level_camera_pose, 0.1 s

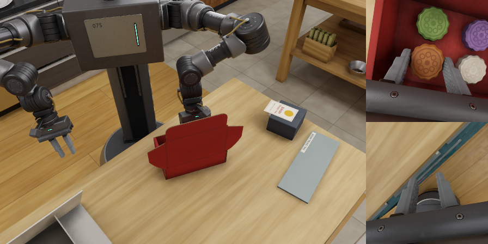R -427 828 654, 26 92 -29, -96 21 -20, 30. L 30 890 748, 13 92 -38, -95 0 -31, 52. Base. Camera 938, -2 73 69, 100 3 0
R393707414526592471404521480030 L508723437513592462405500469052 B500500500

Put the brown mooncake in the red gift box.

L508728437513592462405500469048
